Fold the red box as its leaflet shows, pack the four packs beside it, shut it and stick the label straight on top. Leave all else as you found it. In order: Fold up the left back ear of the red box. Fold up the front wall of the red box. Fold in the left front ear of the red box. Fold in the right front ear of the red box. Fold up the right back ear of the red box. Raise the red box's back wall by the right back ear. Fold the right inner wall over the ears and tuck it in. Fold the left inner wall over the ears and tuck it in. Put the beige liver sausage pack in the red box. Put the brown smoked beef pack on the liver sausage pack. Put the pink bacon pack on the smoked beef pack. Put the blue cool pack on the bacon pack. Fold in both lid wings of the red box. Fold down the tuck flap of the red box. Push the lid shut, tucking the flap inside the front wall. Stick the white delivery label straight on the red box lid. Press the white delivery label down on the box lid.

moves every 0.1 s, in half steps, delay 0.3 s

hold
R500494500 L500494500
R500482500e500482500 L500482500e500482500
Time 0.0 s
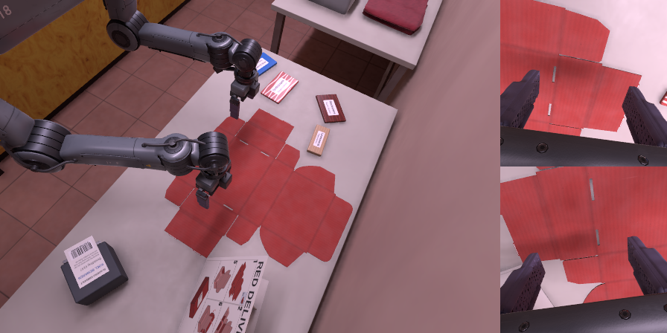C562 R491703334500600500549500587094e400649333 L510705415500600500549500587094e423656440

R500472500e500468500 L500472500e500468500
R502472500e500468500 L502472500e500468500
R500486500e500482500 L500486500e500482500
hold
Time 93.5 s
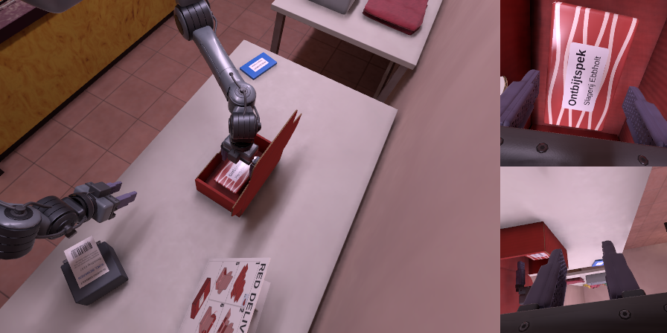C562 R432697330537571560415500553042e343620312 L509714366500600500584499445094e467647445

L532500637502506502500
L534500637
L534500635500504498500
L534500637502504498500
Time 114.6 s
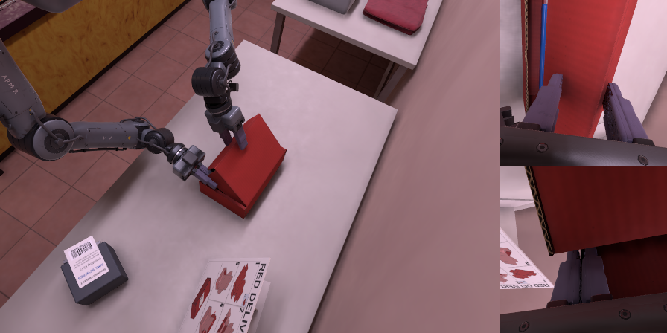C562 R493709342582521446555498583006e399647339 L506692367535591477577458451043e487643469

hold
hold
L500510502502500500500
hold
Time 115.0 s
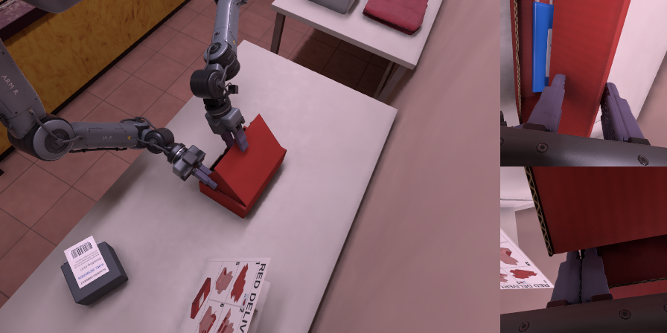C562 R493709342582521446555498583006e399647339 L507693367540588474574452453042e496638470

hold
R498496498500500500510
R496498498500500500514e490502501
R496498496e488502505
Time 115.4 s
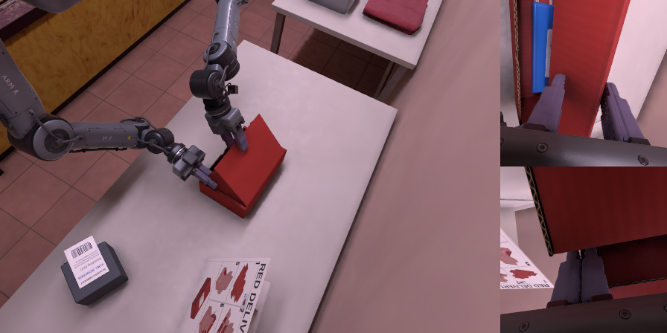C562 R493709342582521446555498583006e399647339 L507693367540588474574452453042e496638470

R490496499e483504507
R462492521e457506513 L502508502
R437482541e428508523
R420480530e415502514
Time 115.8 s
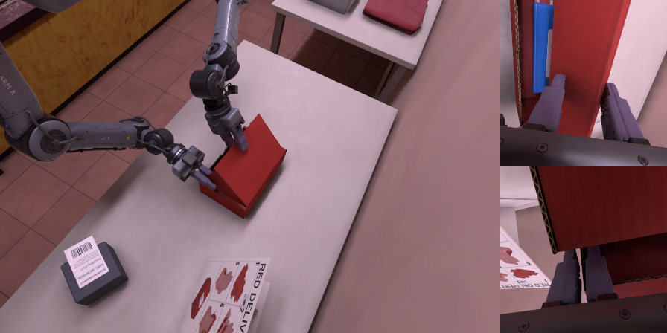C562 R492708341582521446555498583020e396647339 L507694367540588474574452453042e496638470

R422482500e414496500
R428484467502502496500e411486485 L504502498
R430486449509504491500e407480483 L502504498
R428492446521508484500e406476495 L500512498495502492500
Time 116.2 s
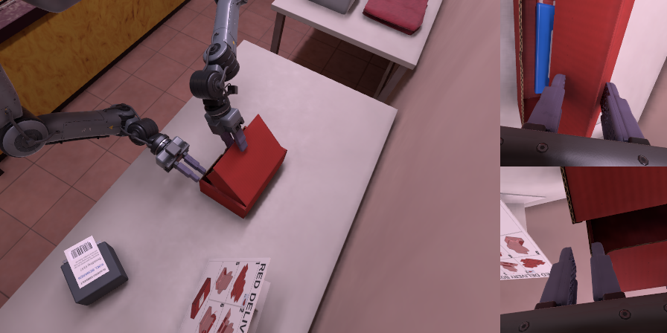C562 R477704346582522446555498583020e379648341 L506694367540588475574453452042e496638470

R421500454530512476503e409474513 L498522500491502485500
R423504460534514472500e418472524 L496528506489500483500
R423506462536514473500e435472515 L489532509487500481504e570440455
R421506460538514471500 L489534509489502481500
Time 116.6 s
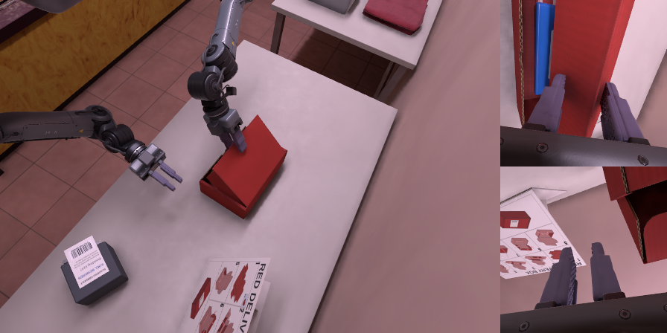C562 R460702335581520444559479578020e358643340 L506696367544585471571447454042e504633469

R419506460538514471505 L489532511491502485506
R417508460538516471500 L491530509
R417508460540516469500 L491526507500500500497
R417508460540516469500 L489524507509500511500
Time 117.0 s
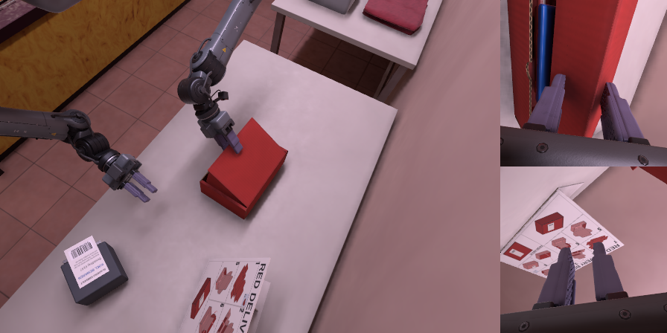C562 R443704327579519442558446561025e345636342 L503703369555576464563435459049e516621457

R417508460540516469500 L489520507516500523503e455550561
R417508462540516469500 L491518509512500521500e462540549
R417506460540516469504 L493514508505500508514
R419506460540516471500e472472494 L490512505509500511500
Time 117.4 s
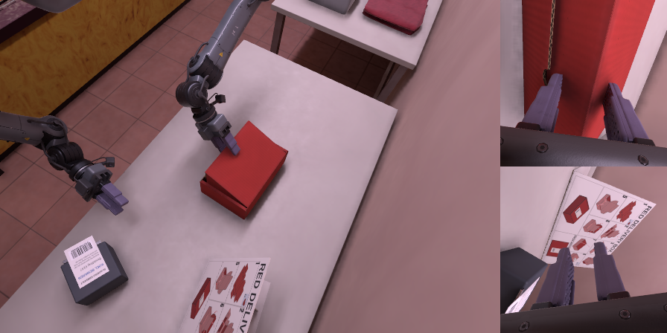C562 R424705318576519438548419533025e336630342 L501708371549581468568442456046e512627462

R419508462540516471505 L486508503514500523520
R419508462538516471500 L488506505518500527500e414558526
R419508462538516471500 L493504510518500527504e409554505
R444506472528512478500 L493504508518500527500e403550485
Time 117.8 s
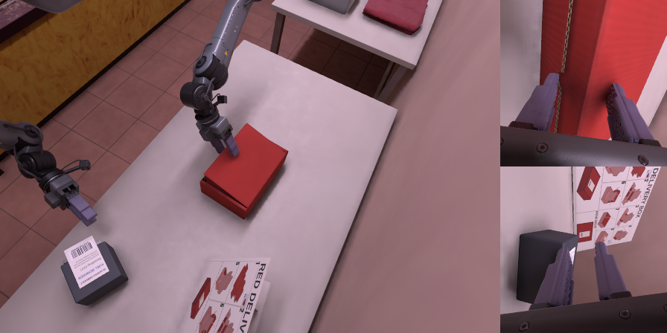C562 R406707309573522436529404501030e329624341 L499710372539589475574454452066e502634468

R477502488 L493508508518500525500e400544464
L496510506518500525500e406534445
L498510504518500527500e417522428
L500512502516498523500e441510429
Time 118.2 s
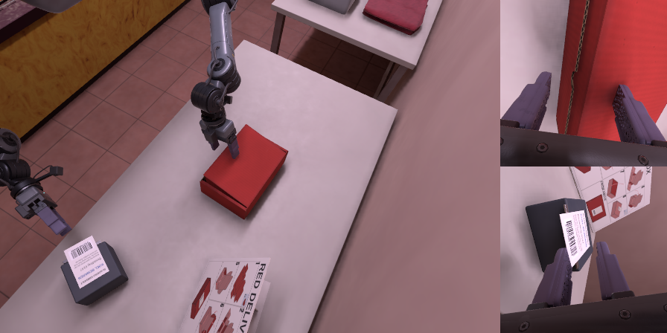C562 R394708303572523434514403481030e326620341 L497711373520597487581477447071e482645466

R500500500502500500500 L500514502513498519500
L500512502507500511500
L500506500504500504493
L520484498
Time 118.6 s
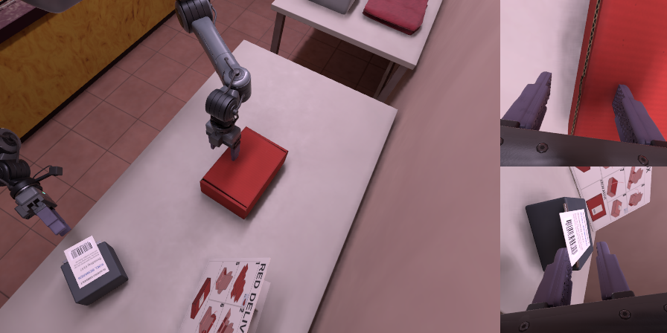C562 R394708303572524434514403480030e326620341 L497714374502600499584498446070e468648452

L548456496500500500475
R502500500 L568444505498500496500
L573450521495500492460
L573462540493500487465
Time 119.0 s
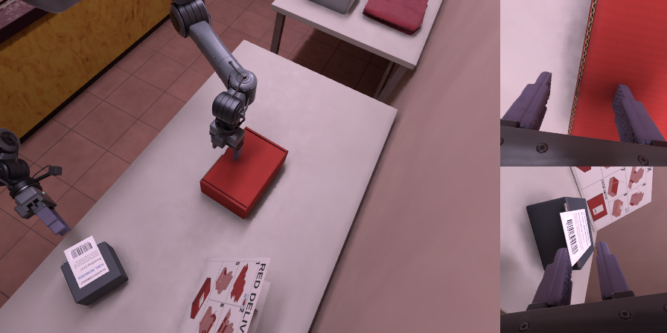C562 R394708304572524434514403480030e326620341 L501710374500600500584500445070e466647446

L577470548491500483460
L576474552489500481471
L576474554489500481500e527504570
L553480538491500487500e516500549
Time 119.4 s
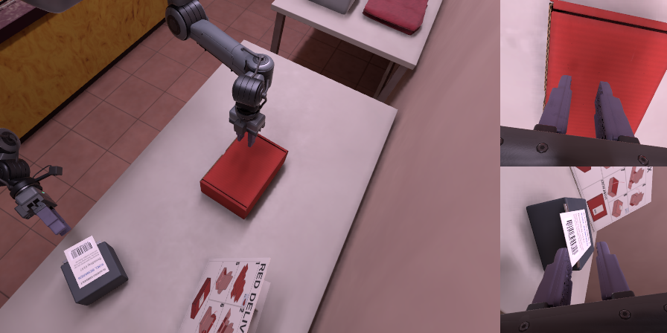C562 R394708303572524435514403480030e326620341 L517701381508600495583490446015e466648449

hold
L500500498
hold
R502502500500500500497
